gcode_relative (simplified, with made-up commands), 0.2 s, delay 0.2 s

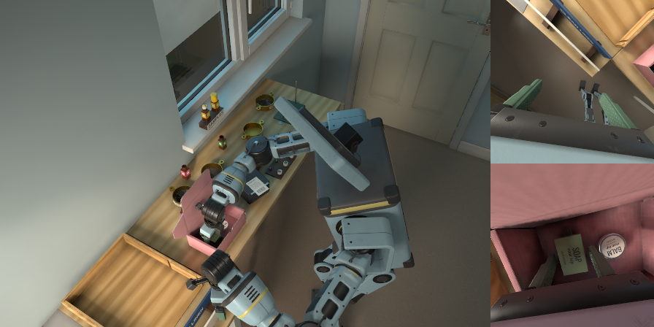R 565 17 885, 15 -8 -99, -47 -88 0, 61. L 459 384 1114, 0 0 -100, 0 -100 0, 110. Base. Camera 291 927 2362, 8 -66 -75, -100 -6 -6

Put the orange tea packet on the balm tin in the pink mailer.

T1 G91 G1 X0.2 Y0.2 Z11.8 A0.0 B0.0 C0.0 S62.5
